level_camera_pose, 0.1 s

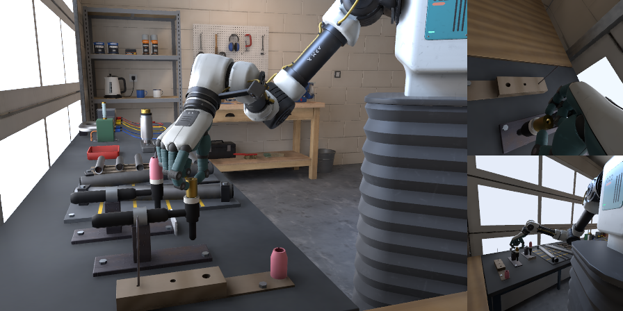R -75 191 637, 0 100 1, -45 1 -89, 14, tips 18 27 106, 18 67 108, 7 43 73, -10 41 64, -22 40 57. Base. Camera 320, 0 20 98, 100 0 0
R481548409500600501455501411014t500500500i500500500m500500500r500500500l500500500 B500500500

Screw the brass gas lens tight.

R481548409500600500494500400014m500501501r500500501l500500501
